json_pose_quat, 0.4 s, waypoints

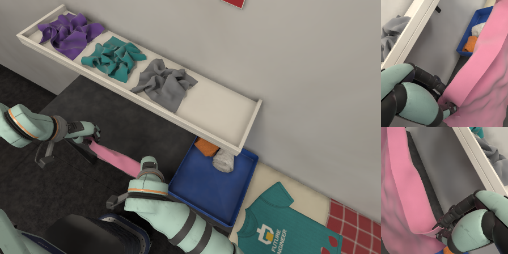R 397 -110 1173, -4 -2 -100, 87 49 -5, 0, tips 10 41 101, 18 43 104, 2 48 105. L 397 94 1174, -4 2 -100, -90 44 5, 0, tips 14 -38 102, 20 -48 105, 3 -45 103. Base. Camera 292 -223 1776, 45 12 -89, 46 -88 12
{"right": {"position": [0.397, -0.110, 1.173], "rotation": [0.012, -0.503, -0.864, 0.020], "gripper": 0.000, "thumb": [0.010, 0.041, 0.101], "index": [0.018, 0.043, 0.104], "middle": [0.002, 0.048, 0.105]}, "left": {"position": [0.397, 0.094, 1.174], "rotation": [0.014, 0.531, -0.847, -0.019], "gripper": 0.000, "thumb": [0.014, -0.038, 0.102], "index": [0.020, -0.048, 0.105], "middle": [0.003, -0.045, 0.103]}, "base": [0.000, 0.000, 0.000]}

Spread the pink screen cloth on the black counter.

{"right": {"position": [0.395, -0.100, 1.097], "rotation": [0.033, -0.502, -0.863, 0.053], "thumb": [0.016, 0.060, 0.090], "index": [0.016, 0.026, 0.095], "middle": [0.003, 0.038, 0.100]}, "left": {"position": [0.395, 0.104, 1.097], "rotation": [0.032, 0.531, -0.845, -0.054], "thumb": [0.016, -0.060, 0.090], "index": [0.016, -0.029, 0.096], "middle": [0.004, -0.040, 0.100]}}
